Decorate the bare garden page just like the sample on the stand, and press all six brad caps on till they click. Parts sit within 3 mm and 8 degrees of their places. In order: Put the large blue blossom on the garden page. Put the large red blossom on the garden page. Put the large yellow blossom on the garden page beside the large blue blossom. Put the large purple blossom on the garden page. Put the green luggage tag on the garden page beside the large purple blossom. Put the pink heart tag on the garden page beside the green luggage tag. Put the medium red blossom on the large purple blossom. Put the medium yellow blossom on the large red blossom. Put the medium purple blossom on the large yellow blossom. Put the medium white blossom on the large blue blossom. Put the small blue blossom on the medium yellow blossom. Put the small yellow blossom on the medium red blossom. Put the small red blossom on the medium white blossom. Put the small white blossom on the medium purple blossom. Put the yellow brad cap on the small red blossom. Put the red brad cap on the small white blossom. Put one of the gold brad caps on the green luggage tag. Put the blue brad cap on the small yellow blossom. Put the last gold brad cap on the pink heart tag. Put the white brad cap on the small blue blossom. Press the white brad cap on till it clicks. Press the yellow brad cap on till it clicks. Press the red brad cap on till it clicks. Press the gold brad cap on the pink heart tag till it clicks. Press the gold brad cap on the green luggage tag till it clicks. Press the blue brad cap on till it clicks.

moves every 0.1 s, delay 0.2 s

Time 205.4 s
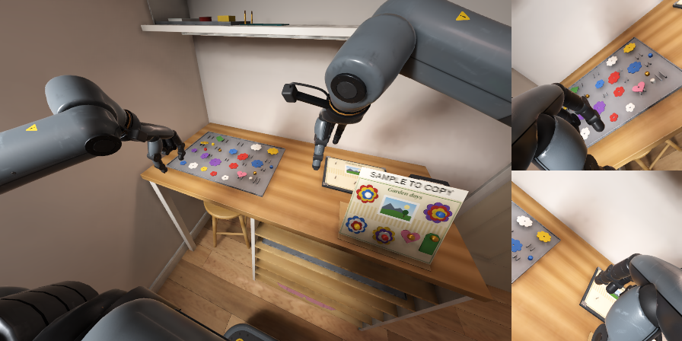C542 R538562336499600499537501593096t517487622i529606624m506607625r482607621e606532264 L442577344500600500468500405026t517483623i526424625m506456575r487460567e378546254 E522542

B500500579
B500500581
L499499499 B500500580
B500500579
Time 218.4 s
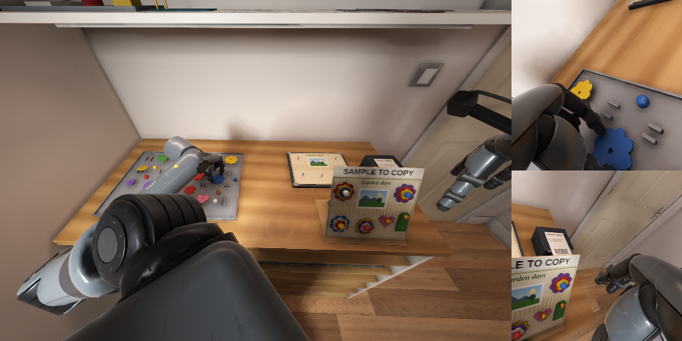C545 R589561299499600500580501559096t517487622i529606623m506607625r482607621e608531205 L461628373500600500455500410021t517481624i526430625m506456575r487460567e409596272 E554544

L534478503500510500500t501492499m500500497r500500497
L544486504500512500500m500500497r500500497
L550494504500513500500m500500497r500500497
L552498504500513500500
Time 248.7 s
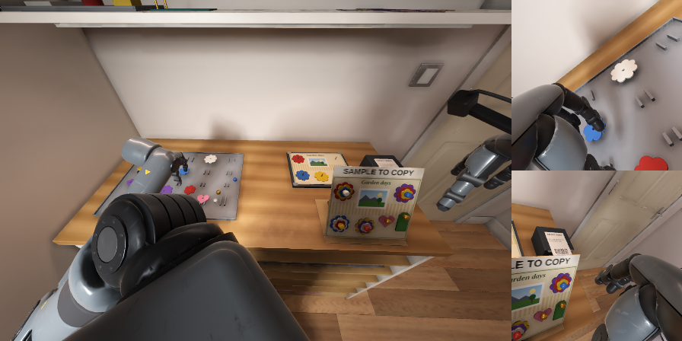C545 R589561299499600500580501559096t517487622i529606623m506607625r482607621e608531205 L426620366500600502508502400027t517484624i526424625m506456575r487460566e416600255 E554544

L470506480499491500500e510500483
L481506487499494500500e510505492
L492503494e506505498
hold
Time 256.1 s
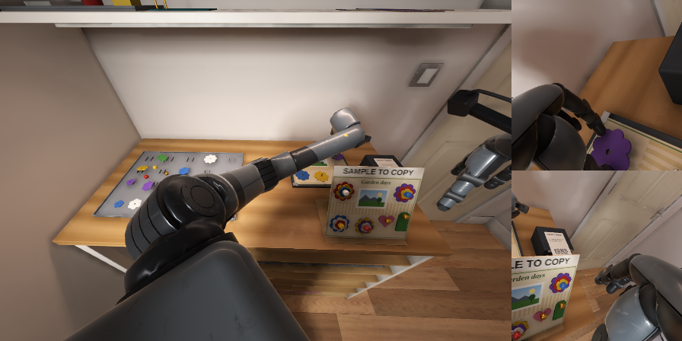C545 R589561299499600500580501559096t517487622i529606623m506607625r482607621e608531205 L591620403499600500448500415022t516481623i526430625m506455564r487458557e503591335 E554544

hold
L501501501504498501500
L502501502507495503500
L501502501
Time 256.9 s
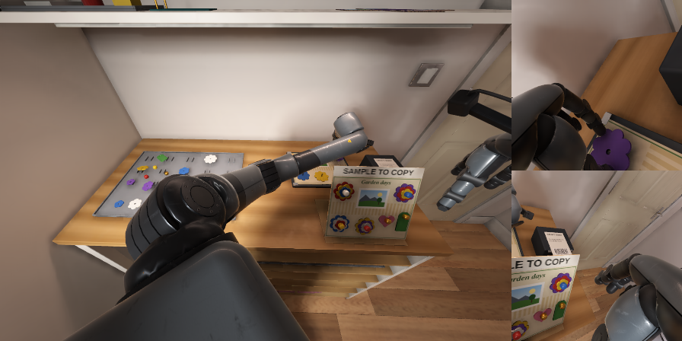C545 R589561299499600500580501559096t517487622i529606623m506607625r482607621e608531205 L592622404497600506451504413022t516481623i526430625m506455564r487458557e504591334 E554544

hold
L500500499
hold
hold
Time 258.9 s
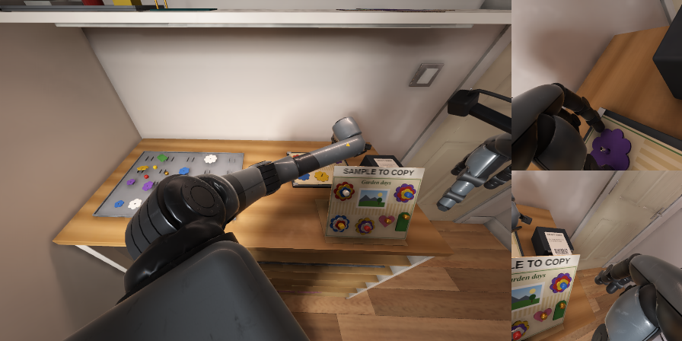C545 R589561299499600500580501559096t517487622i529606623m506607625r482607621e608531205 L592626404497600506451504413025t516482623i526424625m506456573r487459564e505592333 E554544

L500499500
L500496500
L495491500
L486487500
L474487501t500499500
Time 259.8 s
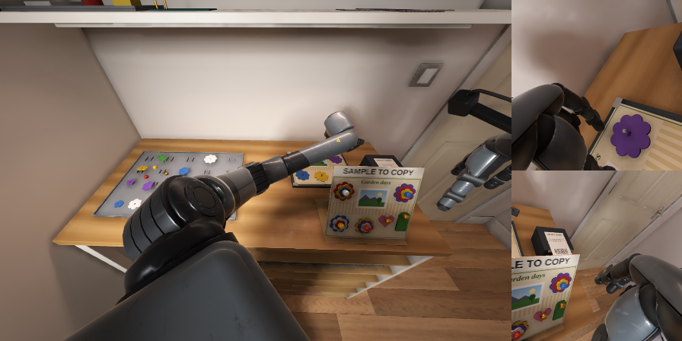C545 R589561299499600500580501559096t517487622i529606623m506607625r482607621e608531205 L581620404498600507452505413027t517483623i526424625m506456575r487460567e494596335 E554544

L445500502499499499500
L445500502499500499500
L444500502499500499500
L445500501499499499500
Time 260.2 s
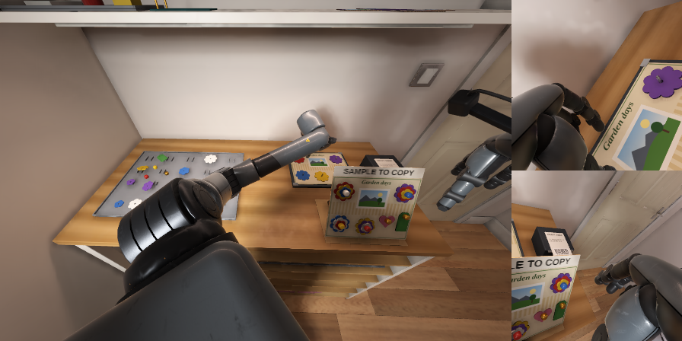C545 R589561299499600500580501559096t517487622i529606623m506607625r482607621e608531205 L559620404500600506452505412026t517483623i526424625m506456575r487460567e473601335 E554544

L445500501499499499500
L445500502499499499500
L445500502499499499500
L445500501499499499500
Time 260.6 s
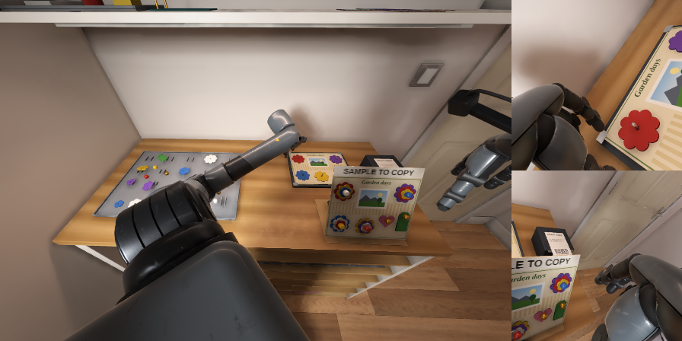C545 R589561299499600500580501559096t517487622i529606623m506607625r482607621e608531205 L535620404502600505453505412026t517483623i526424625m506456575r487460567e453603329 E554544

L446500501
L446500501500499499500
L445500501
L446500500499499499500
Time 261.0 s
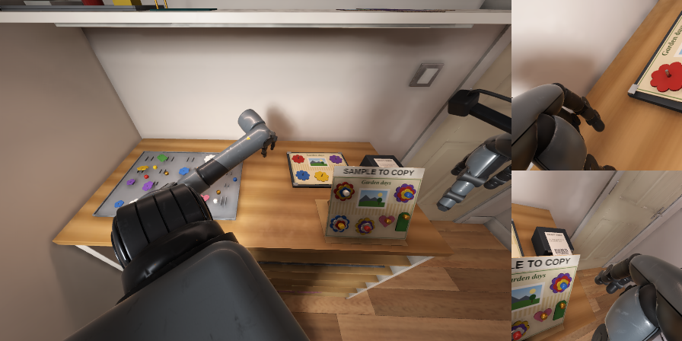C545 R589561299499600500580501559096t517487622i529606623m506607625r482607621e608531205 L511620405504600504453505412026t517483623i526424625m506456575r487460567e437603321 E554544

L446500500
L446500500499500499500
L446500500499500499500
L446500501500499499500
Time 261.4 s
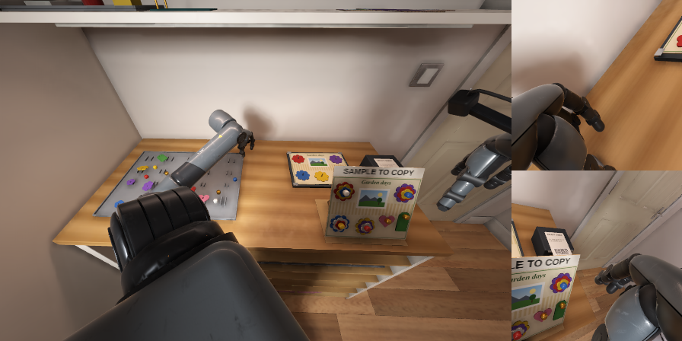C545 R589561299499600500580501559096t517487622i529606623m506607625r482607621e608531205 L488620405506600504454506411026t517483623i526424625m506456575r487460567e426602310 E554544

L446500500500499499500
L446500500499499499500
L446500500499499499500
L446500500500500499500
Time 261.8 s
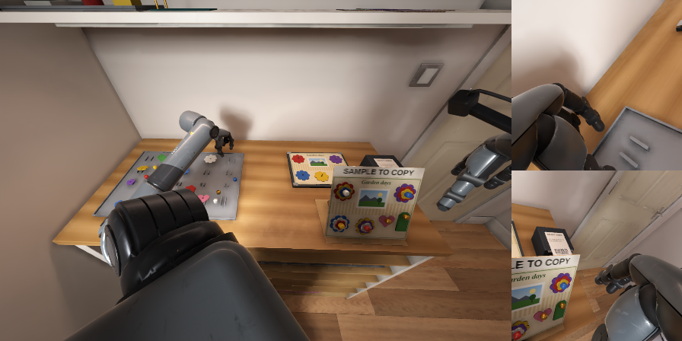C545 R589561299499600500580501559096t517487622i529606623m506607625r482607621e608531205 L464620405508600503455506411026t517483623i526424625m506456575r487460567e419601302 E554544

L447500500500500499500
L447500500499499499500
L448500500499499499500
L447500500500499499500
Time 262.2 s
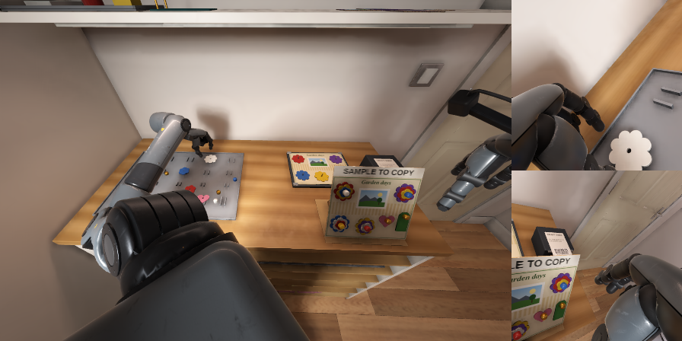C545 R589561299499600500580501559096t517487622i529606623m506607625r482607621e608531205 L441620406510599502455507411026t517483623i526424625m506456575r487460567e414598297 E554544

L447500500500500498500
L447500500
L448500500499499499500
L448500500
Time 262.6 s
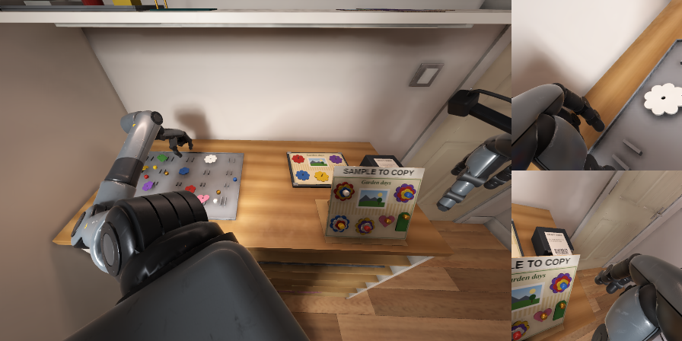C545 R589561299499600500580501559096t517487622i529606623m506607625r482607621e608531205 L417620406512599502456507410026t517483623i526424625m506456575r487460567e412594298 E554544

L449501500500499499500
L455503500
L465506500500500500500
L478506500
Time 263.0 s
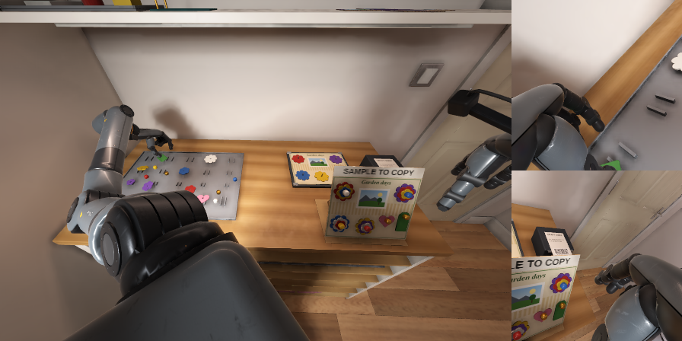C545 R589561299499600500580501559096t517487622i529606623m506607625r482607621e608531205 L394620406515599501457507410026t517483623i526424625m506456575r487460567e410586304 E554544

L491503500
L498500499
hold
hold
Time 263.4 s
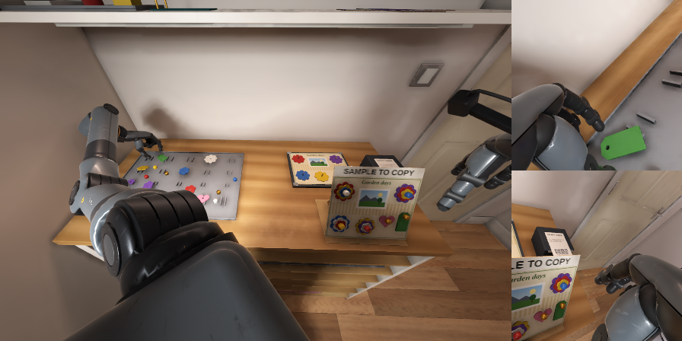C545 R589561299499600500580501559096t517487622i529606623m506607625r482607621e609531205 L384622406515599501457508410026t517483623i526424625m506456575r487460567e411581310 E554544

Lt500495500i500506500
Lt500489500i499511500
Lt500497500i500503500
Lt500493499i499506498m500501497r500499498
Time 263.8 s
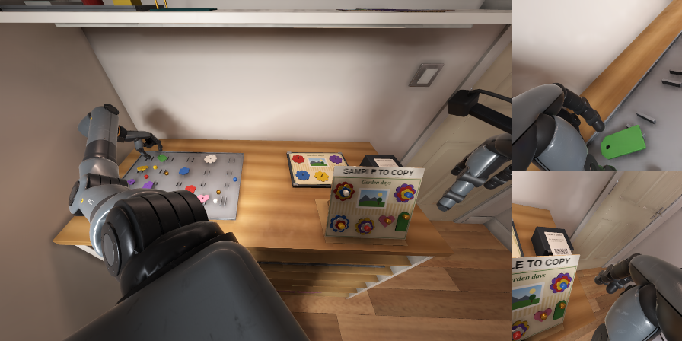C545 R589561299499600500580501559096t517487622i529606623m506607625r482607621e608531205 L384622406515599501457507410025t517482623i526425625m506456575r487460567e411581310 E554544

Lt500498500i500504500m500501500r500499500
Lt500497500m500500501r500500501
Lt500498501i500502501
Lt500498500i500502500
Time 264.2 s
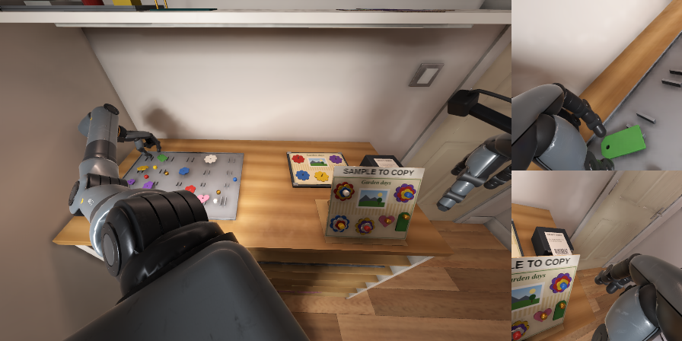C545 R589561299499600500580501559096t517487622i529606623m506607625r482607621e608531205 L384622406515599501457507410012t517474623i525434624m506456573r487459565e411581310 E554544

L500500500t500493499i499506498m500500498r500500498
Lt500499500i500501500m500500499r500500499
L503502501i500499500m500500501r500500501
L509506502499501499500m500500501r500500501
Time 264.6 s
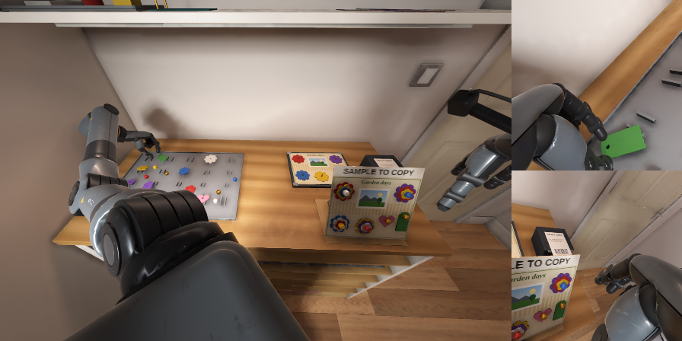C545 R589561299499600500580501559096t517487622i529606623m506607625r482607621e608531205 L384622406515599501457507410005t517469623i525439624m506456574r487460566e411581310 E554544

L511509502499502499500
L509510502
L506509501
L503507500
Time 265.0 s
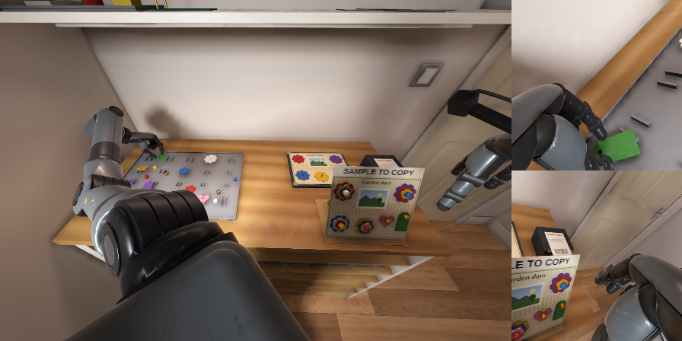C545 R589561299499600500580501559096t517487622i529606623m506607625r482607621e608531205 L387625407515599500456507411008t517471624i525437625m506456575r487460567e411582310 E554544

L501505499
hold
hold
Li500499501
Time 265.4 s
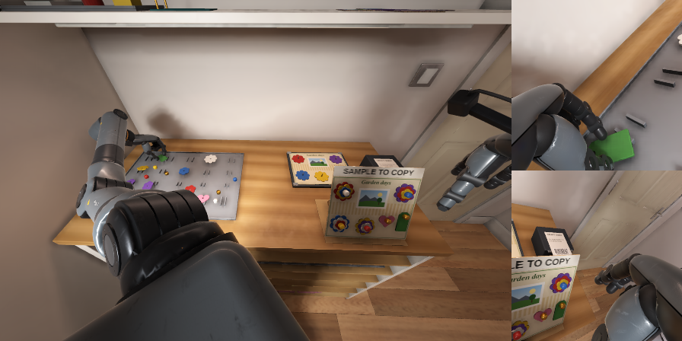C545 R589561299499600500580501559096t517487622i529606623m506607625r482607621e608531205 L388627407515599500456507411008t517471624i525437625m506456575r487460567e412584310 E554544

hold
Lt500494500i500504500
Lt500495500i500505500
L500501500t500494500i500506500
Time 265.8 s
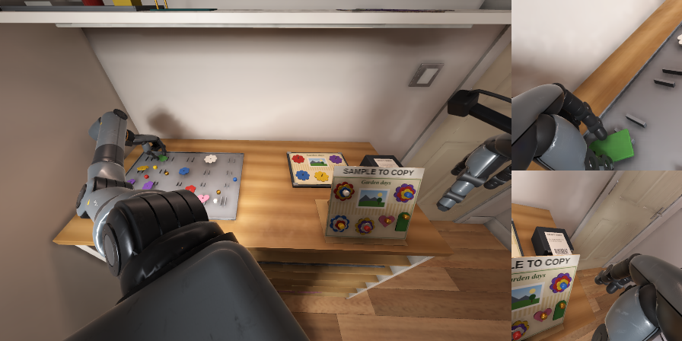C545 R589561299499600500580501559096t517487622i529606623m506607625r482607621e608531206 L388627407515599500456507411008t517471624i525437625m506456575r487460567e412584310 E554544

Lt500495500i500501500
Lt500498500i500504499
Lt500494498i499507497m500500499r500500499
Lt501491497i499511496m500500497r500500497
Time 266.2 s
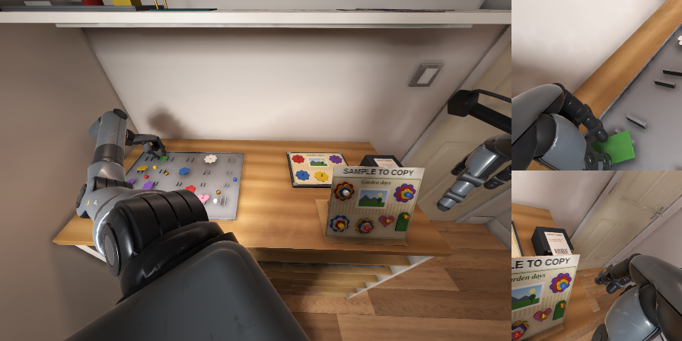C545 R589561299499600500580501559096t517487622i529606623m506607625r482607621e608531205 L388627408516599500456507411003t517467624i525439626m506456575r487460567e412584310 E554544

Lt501489496i499513495
L499502499m500500497r500500497
Lm500500497r500500497
Lm500500497r500500497
hold
Lm500500497r500500497
hold
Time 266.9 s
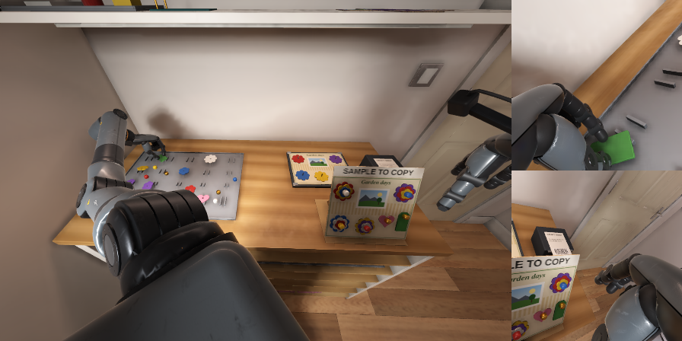C545 R589561299499600500580501559096t517487622i529606623m506607625r482607621e608531205 L388627408516599500456507411003t516467624i525439625m506456569r487460561e412584310 E554544

hold
Lm500500497r500499498
hold
hold
L499500499m500499498r500499499
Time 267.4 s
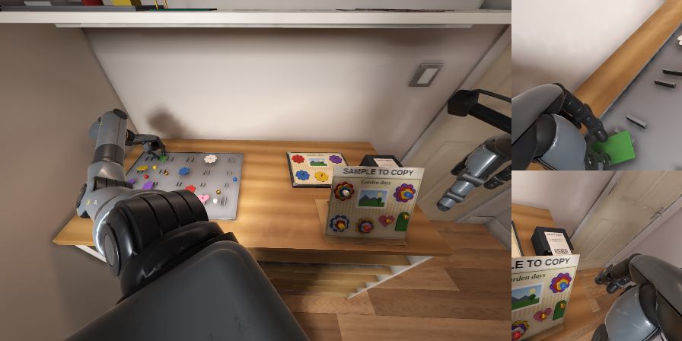C545 R589561299499600500580501559096t517487622i529606623m506607625r482607621e608531205 L388627408516599500456507411003t516467624i525439625m506456566r487459558e412584310 E554544

L499498499
L501492499
L506483499500501500500
L517480498500502500500
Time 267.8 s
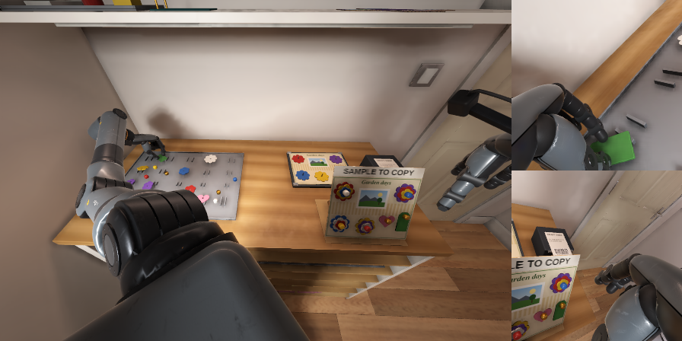C545 R589561299499600500580501559096t517487622i529606623m506607625r482607621e609531205 L388627407516599500456507411004t516468624i525440625m506455563r487458557e412584310 E554544

L532484496500504500500
L543490494500505501500e497513480
L549494494501506501500e499514481
L551498494501506500500e501513485
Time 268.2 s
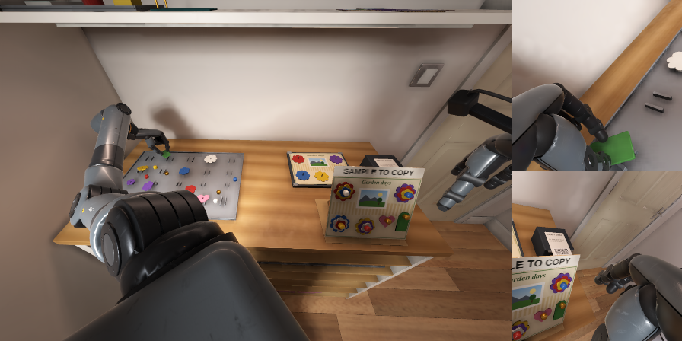C545 R589561299499600500580501559096t517487622i529606623m506607625r482607621e608531205 L399620406515599499452507413004t516468624i525440625m506455563r487458557e411586306 E554544

L552500494500506500500e503512489
L552500494500506500500
L552500494500506500500
L552499494500506501500
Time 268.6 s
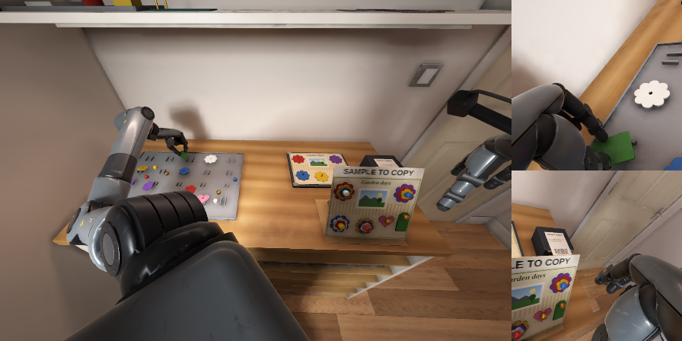C545 R589561299499600500580501559096t517487622i529606623m506607625r482607621e608531205 L421619403513599499444507417004t516468624i525440625m506455563r487458557e411592298 E554544

L552499494501507501500
L551499494501507500500
L552500494500506500500
L551500494500506501500
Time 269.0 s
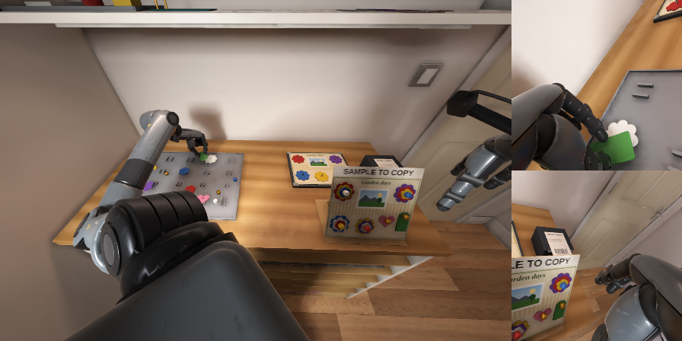C545 R589561299499600500580501559096t517487622i529606623m506607625r482607621e608531205 L444619400511599499436506423004t516468624i525440625m506455563r487458557e413596297 E554544

L552500494500506501500
L552499494501506500500
L552499494501506500500
L553500494501506501500
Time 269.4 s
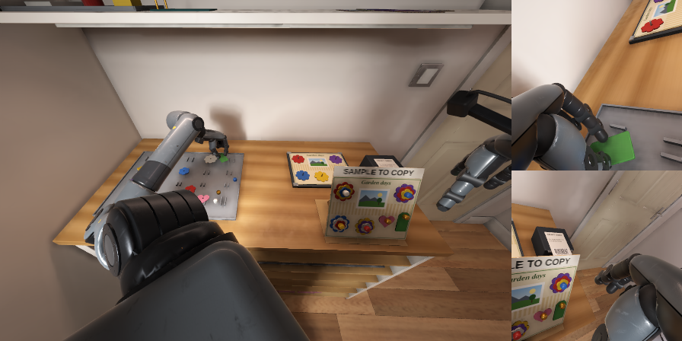C545 R589561299499600500580501559096t517487622i529606623m506607625r482607621e608531205 L466619397509600498430505429004t516468624i525440625m506455563r487458557e416598300 E554544

L552500494500506501500
L552499494500506500500
L553499493501506500500
L552500493501506501500
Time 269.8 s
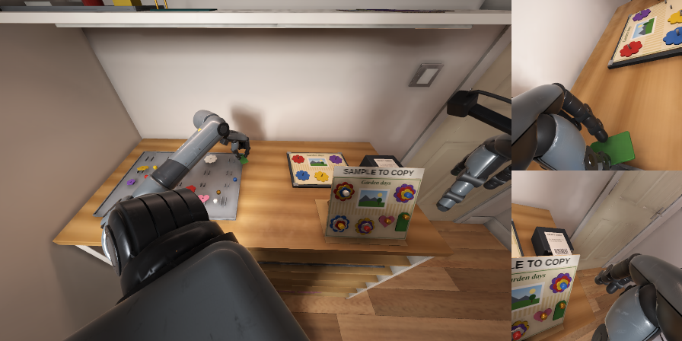C545 R589561299499600500580501559096t517487622i529606623m506607625r482607621e608531205 L489619394508600498423505436004t516468624i525440625m506455563r487458557e420599306 E554544

L552500493500506501500
L552499494500506500500
L552499493501506500500
L553500493501506500500
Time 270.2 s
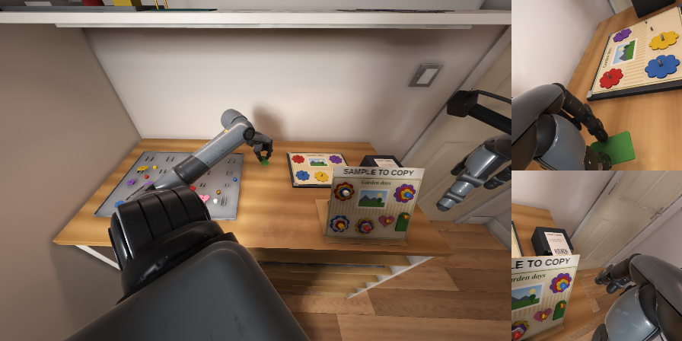C545 R589561299499600500580501559096t517487622i529606623m506607625r482607621e608531205 L512619391506600498418504443004t516468624i525440625m506455563r487458557e427599316 E554544

L553500493501506501500
L552499493501506501500
L553499492501507500500
L553500492501507500500
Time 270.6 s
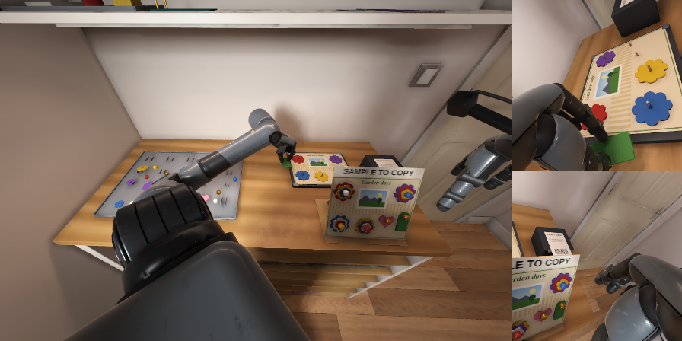C545 R589561299499600500580501559096t517487622i529606623m506607625r482607621e608531205 L535619388504600499413503451004t516468624i525440625m506455563r487458557e439598327 E554544

L552500492500506500500
L553500492500506500500
L553500492501506500500
L553500492501506500500
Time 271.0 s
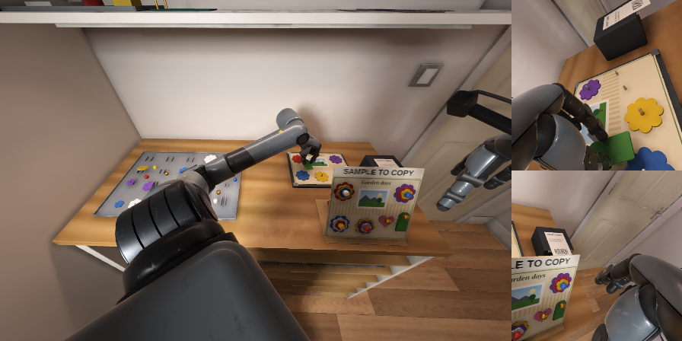C545 R589561299499600500580501559096t517487622i529606623m506607625r482607621e608531205 L557619385503600499409502459004t516468624i525440625m506455563r487458557e455597335 E554544

L552500492501506501500
L551501491501506501500
L549502491500506500500
L541505493500505500500
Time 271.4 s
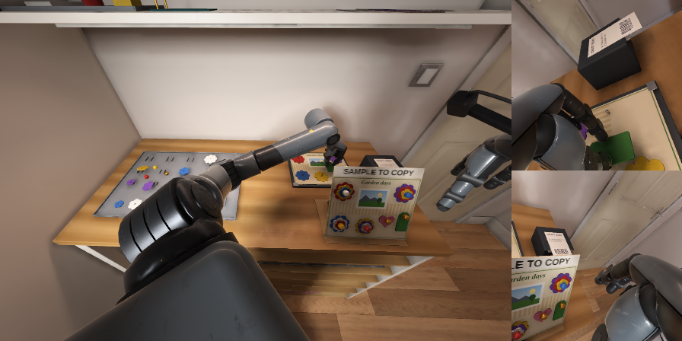C545 R589561299499600500580501559096t517487622i529606623m506607625r482607621e608531205 L580619382501600500405500467004t516468624i525440625m506455563r487458557e476595339 E554544

L529509495501504500500
L517509497
L506505499
hold
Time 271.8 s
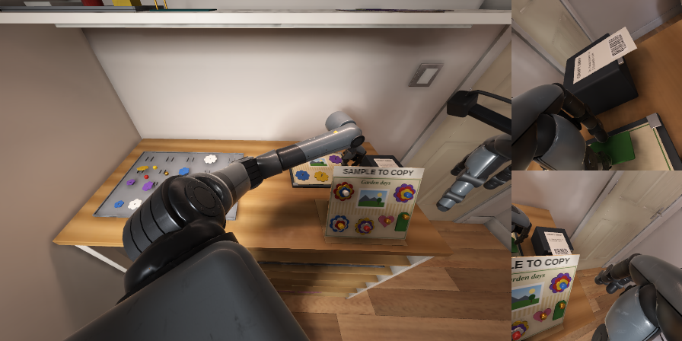C545 R589561299499600500580501559096t517487622i529606623m506607625r482607621e608531205 L595621380499600500403499474004t516468624i525440625m506455563r487458557e492592339 E554544

hold
L500500499
hold
hold
hold
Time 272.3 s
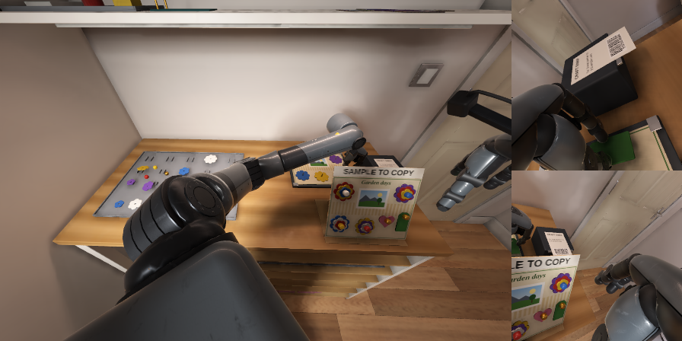C545 R589561299499600500580501559096t517487622i529606623m506607625r482607621e608531205 L596622380500600500403500474004t516468624i525440625m506455563r487458557e493592338 E554544

hold
L500502500500499500500
L500505501500497500500
L500505501
L500503501
L500503500
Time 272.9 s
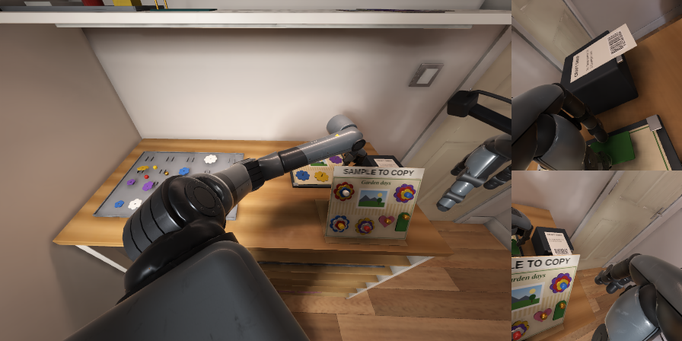C545 R589561299499600500580501559096t517487622i529606623m506607625r482607621e608531205 L596623380500600500404500471004t516468624i525440625m506455563r487458557e493593338 E554544

L500504500
hold
hold
L499500500
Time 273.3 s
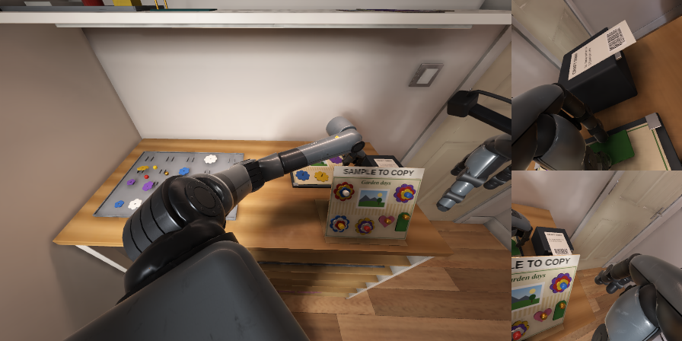C545 R589561299499600500580501559096t517487622i529606623m506607625r482607621e608531205 L597625380500600500404500471003t516467624i525440625m506455563r487458557e493593337 E554544

hold
hold
L499501500500503500500
L499503500500506500500
L499504500500507500500
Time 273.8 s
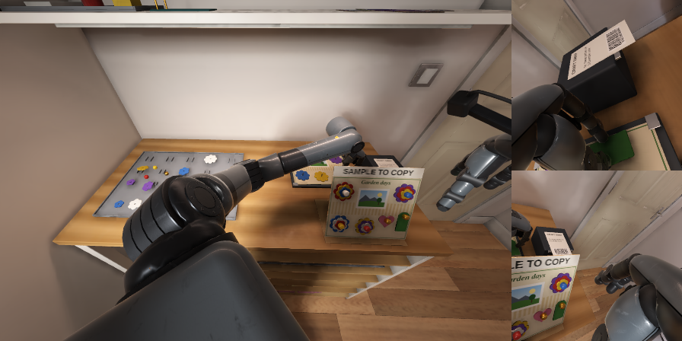C545 R589561299499600500580501559096t517487622i529606623m506607625r482607621e608531205 L596625380500600500404500472003t515467624i525440625m506455563r487458557e493593337 E554544

L499503500500506500500
L499501500500504500500
hold
hold
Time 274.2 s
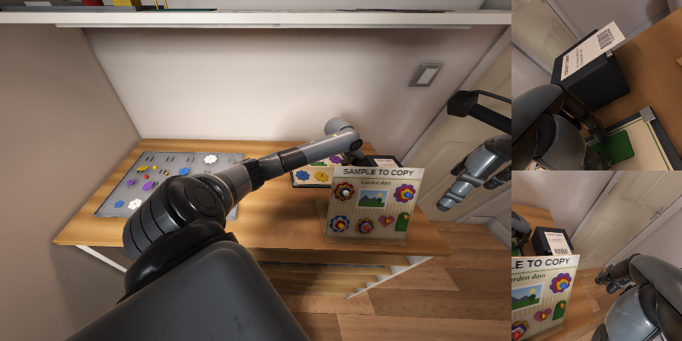C545 R589561299499600500580501559096t517487622i529606623m506607625r482607621e608531205 L596626380500600500402500481003t516467624i525440625m506455563r487458557e493593338 E554544

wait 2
Lt502490497i499511496m500500501
Lt502495498i500505498m500501505r500501504
Lt501501500i500499500m500503508r500502508
Lt501503500i500497500m500500507r500501507
Lt501504500i500497500m500500506r500500506
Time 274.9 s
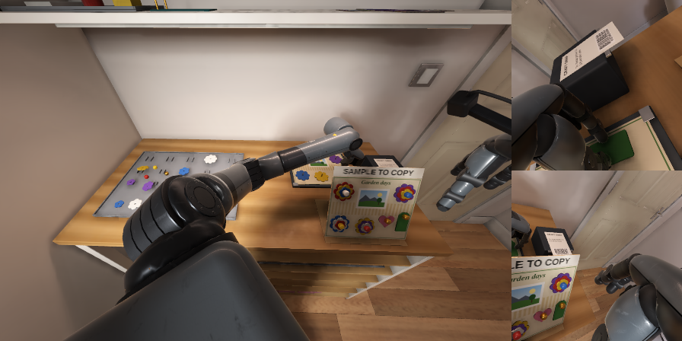C545 R589561299499600500580501559096t517487622i529606623m506607625r482607621e608531205 L596626380500600500402500482003t516467623i525440625m506456566r487459559e493593338 E554544

Li500497500m500499505r500500503
Lt500501500
hold
L500499500
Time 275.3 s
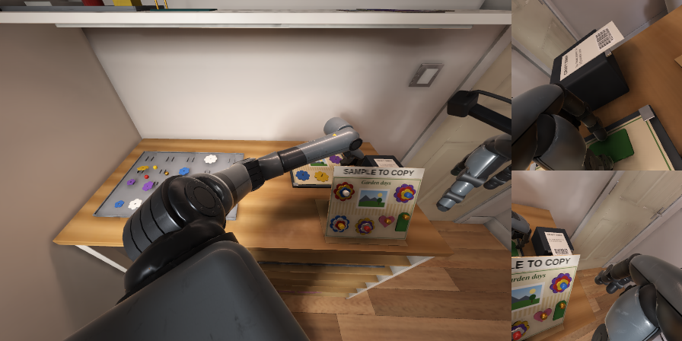C545 R589561299499600500580501559096t517487622i529606623m506607625r482607621e608531205 L596626380500600500402500482008t517471623i525437625m506456574r487460566e493593338 E554544

L500496500i500501500
L497490499
L491483498
L479482496
L464485494
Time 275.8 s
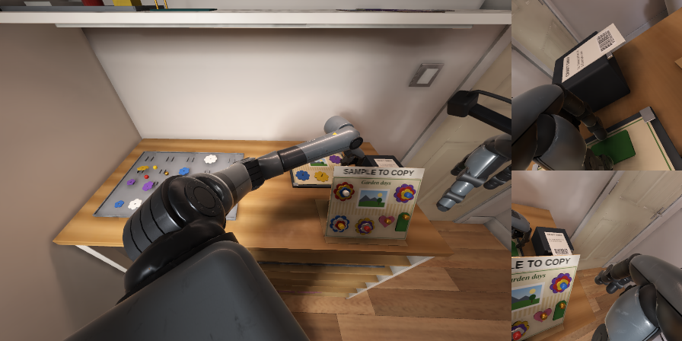C545 R589561299499600500580501559096t517487622i529606623m506607625r482607621e608531205 L595624380500600500402500482007t517471623i525437625m506456575r487460566e493592338 E554544

L453491492
L448496491
L447499491499500500500
L447500491
